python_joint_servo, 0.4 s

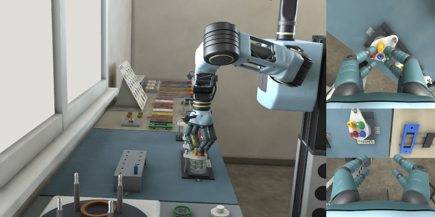R joints 110 100 -110 135 -93 92 -60, 320 -356 971, 0 0 -100, 9 -100 0, 55, tips 18 -35 131, 19 35 131, -19 36 131, -19 -35 131. L joints 112 39 -128 131 -92 63 47, 329 131 903, -1 2 -100, 76 -65 -2, 17, tips 19 17 131, 19 -17 131, -19 -17 131, -19 17 131. Torso joints 713. Base. Camera 325 1374 1313, 11 -97 -22, -99 -12 3
right.servo_j([1.913, 1.740, -1.925, 2.357, -1.623, 1.598, -1.039])
right.gripper.move(0.055)
right.move_thumb(0.018, -0.035, 0.131)
right.move_index(0.019, 0.035, 0.131)
right.move_middle(-0.019, 0.036, 0.131)
right.move_ring(-0.019, -0.035, 0.131)
left.servo_j([1.951, 0.684, -2.226, 2.291, -1.601, 1.098, 0.814])
left.gripper.move(0.017)
left.move_thumb(0.019, 0.017, 0.131)
left.move_index(0.019, -0.017, 0.131)
left.move_middle(-0.019, -0.017, 0.131)
left.move_ring(-0.019, 0.017, 0.131)
torso.move(0.713)
base.move(0.000, 0.000, 0.000)

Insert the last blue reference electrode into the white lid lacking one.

right.servo_j([1.912, 1.737, -1.926, 2.355, -1.624, 1.596, -1.038])
right.move_index(0.019, 0.036, 0.131)
right.move_ring(-0.019, -0.036, 0.131)
left.servo_j([2.059, 0.849, -2.212, 2.162, -1.440, 1.198, 0.483])
left.gripper.move(0.019)
left.move_thumb(0.019, 0.018, 0.131)
left.move_index(0.019, -0.018, 0.131)
left.move_middle(-0.019, -0.018, 0.131)
left.move_ring(-0.019, 0.018, 0.131)
